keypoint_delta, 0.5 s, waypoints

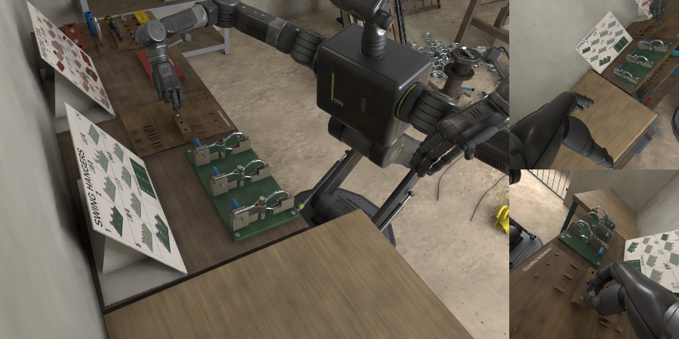R -235 783 1069, 0 100 1, 45 1 -89, 5, tips 15 38 124, 24 57 125, 6 58 125, -10 41 57, -21 40 52. L 381 549 584, 0 100 0, 98 0 22, 96, tips 15 12 123, 21 -106 124, 4 -106 125, -13 -107 122, -28 -104 102. Base. Camera 861, 2 71 71, 100 -2 0

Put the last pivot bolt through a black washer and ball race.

R542456462505500499492500504t501509497i499496499m500497499r499503499l500501499 B500500500
